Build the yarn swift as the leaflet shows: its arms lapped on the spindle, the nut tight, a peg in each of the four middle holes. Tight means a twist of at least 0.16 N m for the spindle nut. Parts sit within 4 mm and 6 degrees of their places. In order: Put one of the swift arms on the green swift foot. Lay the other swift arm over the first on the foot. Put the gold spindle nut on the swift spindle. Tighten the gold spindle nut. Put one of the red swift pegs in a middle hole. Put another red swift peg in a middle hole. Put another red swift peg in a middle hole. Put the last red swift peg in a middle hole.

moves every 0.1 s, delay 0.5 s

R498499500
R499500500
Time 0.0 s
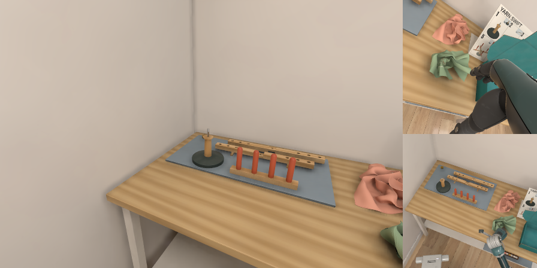C522 R603545282500600500565501576096t515488623i521606624m504606625r487607622l472604602e611535194 E540522

hold
Re501498497
R498500500e502496496
Re503495496
Re503494496
Re502493495
Re502492494
Re503491494
Re503489494
Re503489494
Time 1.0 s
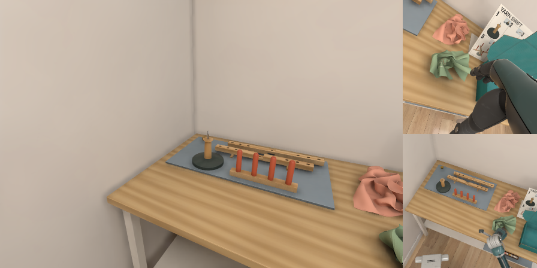C522 R603549282500600500565501576096t515488623i521606624m504606625r487607622l472604602e612537194 E540522

Re502489494
Re502490494
Re502490495
Re502489495
Re502488495
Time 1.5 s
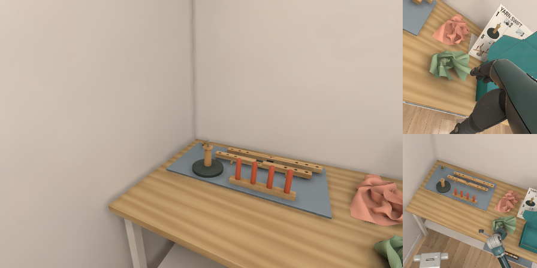C522 R603559282500600499565501576096t515488623i521606624m504606625r487607622l472604602e613541191 E540522

Re502488495
Re501487495
Re501489495
R499499500e501491496
R499499500e501493497
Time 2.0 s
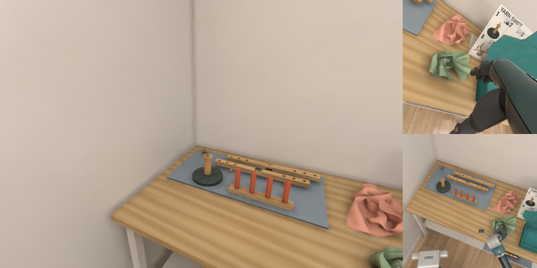C522 R603569282500600500565501576096t515488623i521606624m504606625r487607622l472604602e614545189 E540522

Re500493497
hold
Re500498498
hold
hold
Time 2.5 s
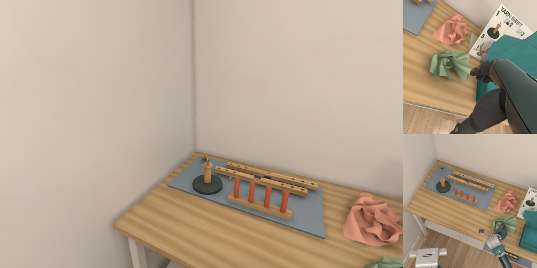C522 R603580282500600500565501576096t515488623i521606624m504606625r487607622l472604602e615550187 E540522

hold
hold
hold
B502500504
B506501512
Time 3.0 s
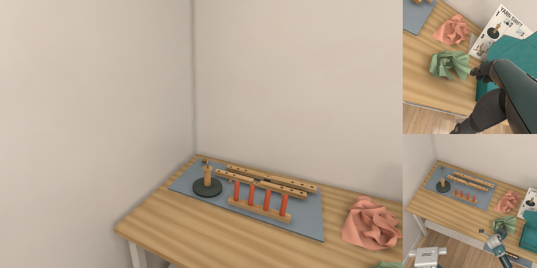C522 R603583282500600500565500576096t515488623i521606624m504606625r487607622l472604602e615551187 E540522

B511502522
B516504531
B521505539
B525506547
B528506555
B531507562
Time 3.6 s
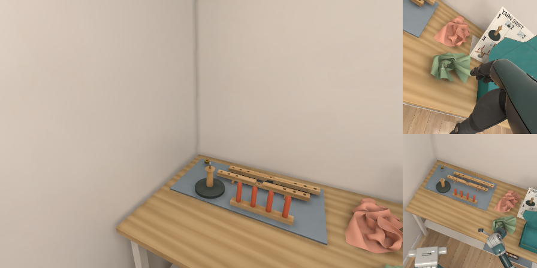C522 R603583283500600500565500576096t515488623i521606624m504606625r487607622l472604602e615551188 E540522

B534508568
B537510573
B539511577
B540511580
B541511582
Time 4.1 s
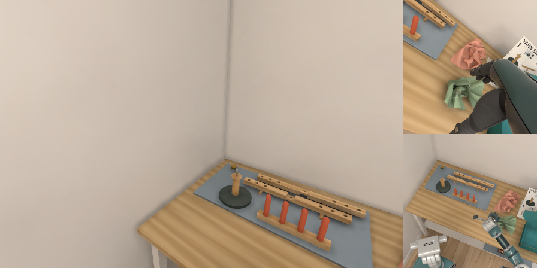C522 R603583283500600500565500576096t515488623i521606624m504606625r487607622l472604602e615551188 E540522

B542511583
B542511583
B542511582
B541511580
B539510577
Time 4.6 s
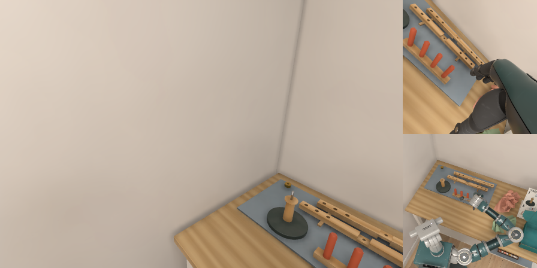C522 R603583282500600499565501576096t515488623i521606624m504606625r487607622l472604602e613550182 E540522

B536509573
B534508568
B531508562
B528507555
B524506547
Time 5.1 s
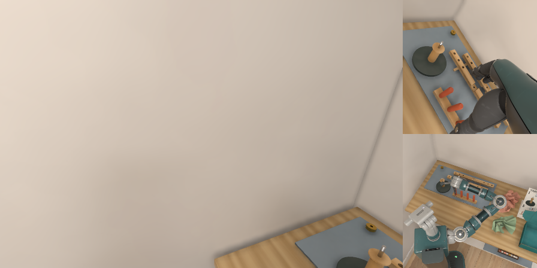C522 R603583282500600499565501576096t515488623i521606624m504606625r487607622l472604602e613550182 E540522

B520504539
B516503530
B511502522
B506501512
hold
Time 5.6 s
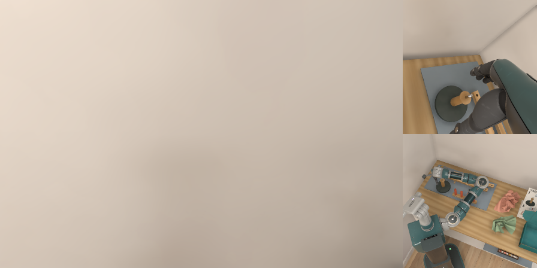C522 R603583282500600499565501576096t515488623i521606624m504606625r487607622l472604602e614550183 E540522

hold
hold
hold
hold
E496501
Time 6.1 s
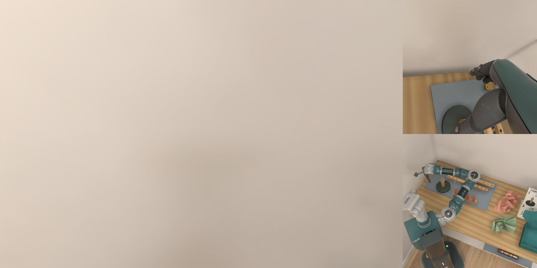C522 R603583282500600499565501576096t515488623i521606624m504606625r487607622l472604602e615550186 E540522

E481504
E456509
E426516
E397522
E371528
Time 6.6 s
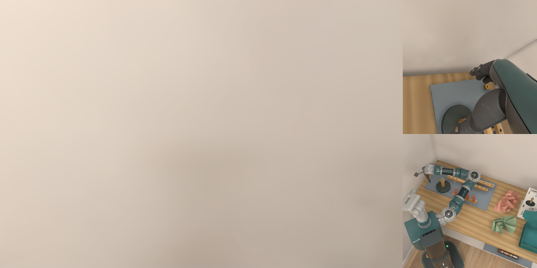C522 R603583283500600500565501576096t515488623i521606624m504606625r487607622l472604602e615551187 E540522

E351532
E338535
E332535
E335535
E346533
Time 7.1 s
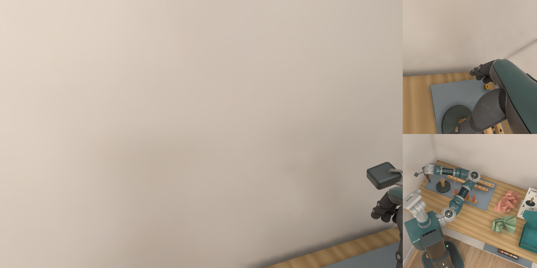C526 R579581312500600500537500593096t515488623i521606624m504606625r487607622l472604602e621549226 E521526

E364529
E388524
E418517
E450511
hold
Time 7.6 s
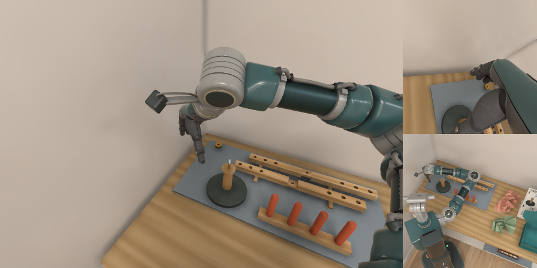C537 R485577343500600500454500589096t515488623i521606624m504606625r487607622l472604602e578544318 E472537

hold
hold
hold
hold
hold
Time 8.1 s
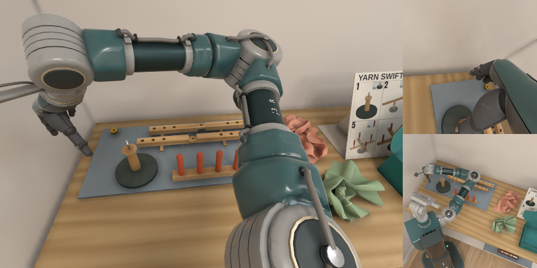C543 R430574321500600500416500555096t515488623i521606624m504606625r487607622l472604602e523541345 E443543

hold
Rr500499500
Ri501500500m501500500r500482501l500495503
Ri502500500r501452490l503467506
Ri502500500m502500500r502438461l507440489
Rr502456449l507443460
Rr501482461l502470455
Rr501498481l500495471
Rl501501489
